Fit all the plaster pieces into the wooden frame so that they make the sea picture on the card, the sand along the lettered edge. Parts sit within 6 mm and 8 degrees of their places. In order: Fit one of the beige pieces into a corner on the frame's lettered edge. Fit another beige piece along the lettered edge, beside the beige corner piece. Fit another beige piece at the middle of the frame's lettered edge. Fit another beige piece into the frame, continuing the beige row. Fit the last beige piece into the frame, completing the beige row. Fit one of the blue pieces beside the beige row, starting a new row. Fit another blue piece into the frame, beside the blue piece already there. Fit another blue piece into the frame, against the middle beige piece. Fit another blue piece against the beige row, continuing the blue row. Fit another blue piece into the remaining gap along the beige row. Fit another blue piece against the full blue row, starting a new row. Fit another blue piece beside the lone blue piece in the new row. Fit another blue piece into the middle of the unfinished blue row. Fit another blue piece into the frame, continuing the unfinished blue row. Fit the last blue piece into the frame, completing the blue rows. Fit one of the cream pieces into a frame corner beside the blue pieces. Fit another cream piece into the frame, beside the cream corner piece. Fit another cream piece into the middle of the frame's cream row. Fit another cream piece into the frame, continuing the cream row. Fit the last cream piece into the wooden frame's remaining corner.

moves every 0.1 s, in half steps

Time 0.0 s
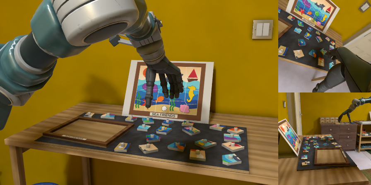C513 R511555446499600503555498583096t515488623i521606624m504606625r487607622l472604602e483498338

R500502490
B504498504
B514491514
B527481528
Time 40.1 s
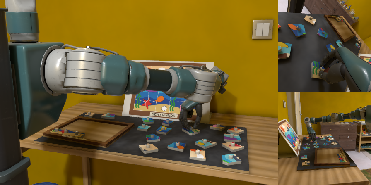C513 R550604523500600500400500493011t516534625i524559626m506559625r490540566l478539559e540547457

Rt499505500i500494500m500495500
Rt499501500i500498500m500497500
Rt500505499i499498499m500498499
Rt501509497i499496498m499497498r500500497l501500498
Rt501513496i499495498m499495497
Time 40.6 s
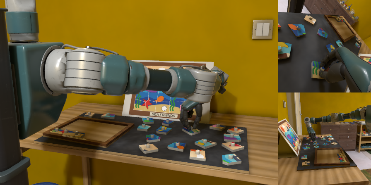C513 R550604523500600500400500493008t515535625i524558626m507557626r490540566l478539559e540547457

Rt501512496r500500497l501500497
R496494498t501512496i499493498m500493497r500500497
R496488498l501500498
R488472497500506500500r500500497l500500498e508482491
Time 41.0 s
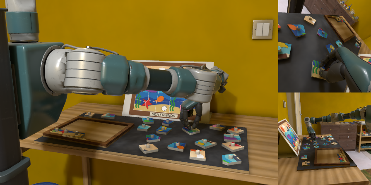C513 R550603523500600500400500493005t516537624i524557626m506557625r490540562l479539556e540547457

R475458494500514500500e516480469
R451456490500532500500r500500497l500500498
R428466486502548499500
R412480483502558499500r500501497l500501498
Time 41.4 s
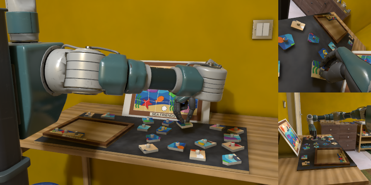C513 R541595522501600500401501514005t516537624i524557626m506557625r490540559l479540554e545544444

R405492481501562502500
R402498483501564502500
R402498483501566502500r500501499l500501499
R402498483501564502500
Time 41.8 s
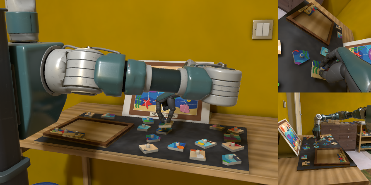C513 R521594518501600499418502557005t516537624i524557626m506557625r490541557l478541552e549542427

R404498482503564500500
R407500482503562500500r499502499l500501499
R409498483501558502500e501490492
R409498483501558502500e499500511
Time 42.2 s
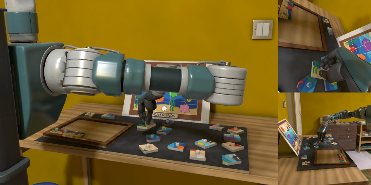C513 R502595515501600499450501587005t516537624i524557626m506557625r490543556l478542551e549540422

R409498485501558502500e495524529
R409500485501560502500
R408498484500562500500
R406496485500564500500
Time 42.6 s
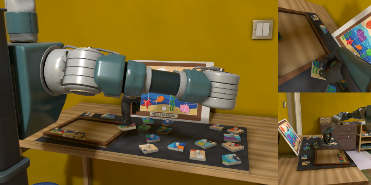C513 R483595511500600499491501600005t516537624i524557626m506557625r490543556l478542551e547547433

R404498485500566500500
R404500485502566499500e428552654
R405498484500564497500e405544660
R411500484499558498500e396516649
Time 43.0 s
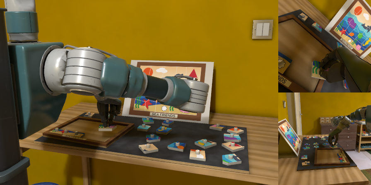C513 R466594509499600500532500595005t516537624i524557626m506557625r490543556l478542551e533558464

R420506487497550500500e405450637
R440514489498542497500e422412613
R463520491499530496500e436434574
R478520495499518498500e460470537
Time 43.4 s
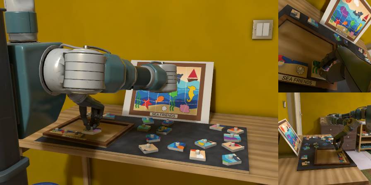C513 R450597506500600501564499577005t516537624i524557626m506557625r490543556l478542551e515547487

R489510496497508500500
hold
hold
R499500498500500500500
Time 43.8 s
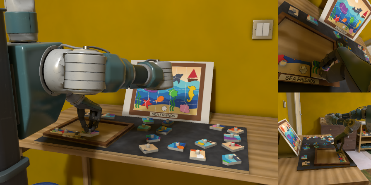C513 R449598506500600499566500575005t516537624i524557626m506557625r490543556l478542551e513546489

R500500500500498500500
R502502503500492500500i498493497m500495498e509480495
R504504505500490500500e509474495
R501508502e509478498
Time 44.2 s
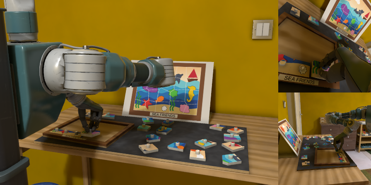C513 R450599507500600500563500578005t516537624i524556625m506557625r490543556l478542551e515543488

R497512500e501488502
R496514498e498488504
R496514498e494488505
R496512495e497486505
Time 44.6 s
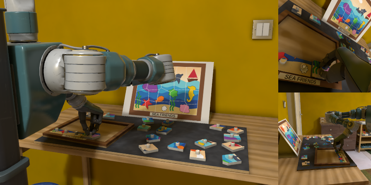C513 R449602507500600500563500578005t516537624i524557625m506557625r490543556l478542551e514541489

R496508495e495490504
Re498494501
hold
hold
Rt500506498i499496499m500497499
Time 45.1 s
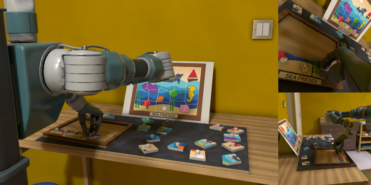C513 R449603506500600500563500578005t516537624i524557625m506557625r490543556l478542551e513539490

Rt500501500i500499500m500499500e497486502
Rt500499500i500501500m500501500
Rt500499500i500502500m500502500
Rt500498500i500502500m500503500
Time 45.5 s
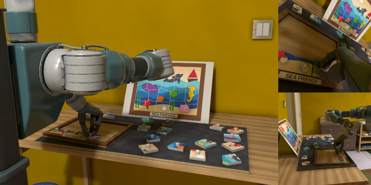C513 R449603506500600499563500578009t516535625i524559626m506559626r490543556l478542551e513537490

Rt500497500i500503500m500503500
Rt500492500i500508500m500509500r500499502l500499501
Rt500490500i500510500r500498506l501498505
Rt500491500i500507500m500505500r500499504l501497505
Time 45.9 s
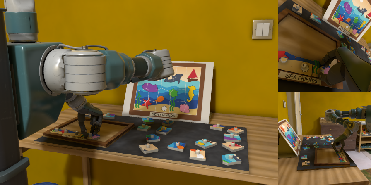C513 R449603506500600499563500578025t515527625i524567625m506567626r490541559l478540554e513537490

Rt500496500i500502500r501497504l501498505
Rt500501500r501498504l500500503
Rl500501503
Rr500500502l500500502
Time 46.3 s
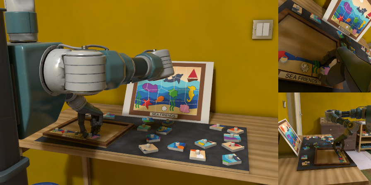C513 R449603506500600500563500578026t515526625i524567625m506567626r491539564l478540558e513537490

Ri499499500r499501502l501499502
Rt499501500
hold
R500492500t499501500r500500501
R503476500
R521464504502494499500
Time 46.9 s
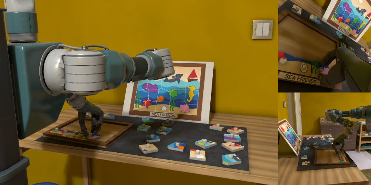C513 R450601506500600500563500578025t515527625i523566625m506567626r490540566l479539560e514536490

R556464509500486500500
R589474516500478500500e606454403
R612486518500472500500e613458369
R619496521500468500500e606472347
